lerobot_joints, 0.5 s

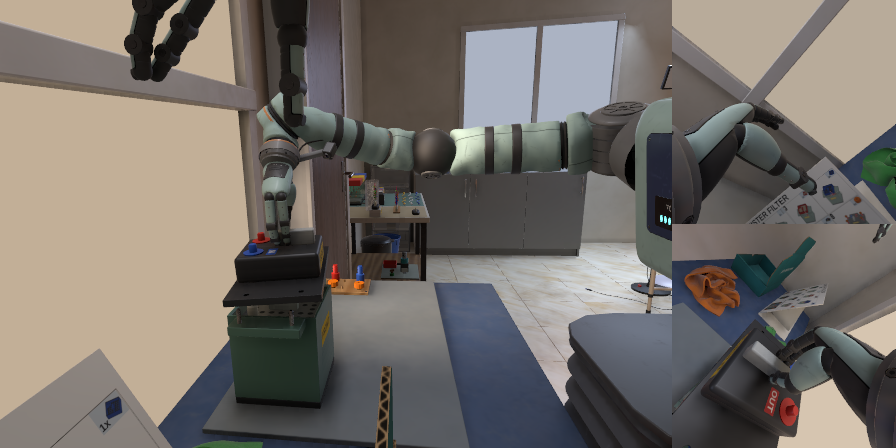R joints 85 35 -45 53 134 -104 -24, 604 -90 261, 0 0 -100, 0 100 0, 9, tips 12 27 104, 21 48 106, 6 50 106. L joints 130 85 -98 114 -127 72 -135, 538 239 445, 34 0 -94, -94 0 -34, 81, tips 13 10 103, 18 -89 104, 3 -90 105. Torso joints 256. Base. Camera 426 501 413, 15 -96 -22, -99 -15 -4
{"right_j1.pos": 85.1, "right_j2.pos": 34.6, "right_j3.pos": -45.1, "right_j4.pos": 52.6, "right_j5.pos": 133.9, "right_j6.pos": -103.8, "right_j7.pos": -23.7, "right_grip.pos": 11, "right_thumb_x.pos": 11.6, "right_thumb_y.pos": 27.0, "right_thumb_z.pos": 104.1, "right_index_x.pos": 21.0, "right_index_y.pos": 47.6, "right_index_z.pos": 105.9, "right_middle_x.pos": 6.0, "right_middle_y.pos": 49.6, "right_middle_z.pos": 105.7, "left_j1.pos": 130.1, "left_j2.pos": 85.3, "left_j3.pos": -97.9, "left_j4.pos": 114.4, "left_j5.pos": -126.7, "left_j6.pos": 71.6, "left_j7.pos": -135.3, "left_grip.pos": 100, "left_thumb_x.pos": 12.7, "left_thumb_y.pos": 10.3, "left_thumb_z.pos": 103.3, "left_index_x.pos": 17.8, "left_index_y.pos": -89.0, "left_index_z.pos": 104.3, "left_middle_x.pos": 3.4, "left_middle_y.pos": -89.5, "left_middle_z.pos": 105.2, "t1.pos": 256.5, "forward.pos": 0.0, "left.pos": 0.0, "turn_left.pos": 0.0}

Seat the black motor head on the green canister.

{"right_j1.pos": 81.5, "right_j2.pos": 37.6, "right_j3.pos": -44.6, "right_j4.pos": 60.1, "right_j5.pos": 128.0, "right_j6.pos": -95.5, "right_j7.pos": -19.9, "right_grip.pos": 0, "right_thumb_x.pos": 22.7, "right_thumb_y.pos": 71.0, "right_thumb_z.pos": 72.1, "right_index_x.pos": 13.8, "right_index_y.pos": 22.0, "right_index_z.pos": 91.6, "right_middle_x.pos": 3.1, "right_middle_y.pos": 24.9, "right_middle_z.pos": 88.8, "left_j1.pos": 130.1, "left_j2.pos": 85.4, "left_j3.pos": -97.9, "left_j4.pos": 114.5, "left_j5.pos": -126.7, "left_j6.pos": 71.6, "left_j7.pos": -135.3, "left_grip.pos": 100, "left_thumb_x.pos": 12.7, "left_thumb_y.pos": 10.3, "left_thumb_z.pos": 103.3, "left_index_x.pos": 17.8, "left_index_y.pos": -89.0, "left_index_z.pos": 104.3, "left_middle_x.pos": 3.4, "left_middle_y.pos": -89.5, "left_middle_z.pos": 105.2, "t1.pos": 256.7, "forward.pos": 0.2, "left.pos": -0.1, "turn_left.pos": 0.0}
